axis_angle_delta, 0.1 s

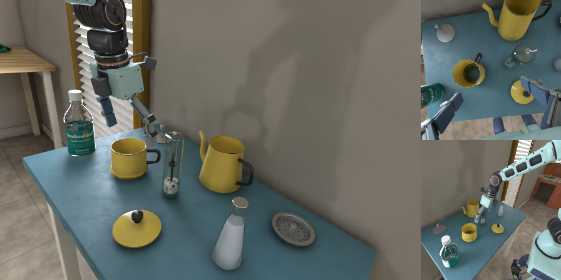R 467 44 180, 22 -2 -98, -4 -100 1, 138. Base. Camera 97 -380 468, 79 42 -45, 53 -84 14

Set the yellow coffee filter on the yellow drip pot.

position: 2.3 4.0 -2.6; rotation: 0.09 -0.99 -0.12 4.1
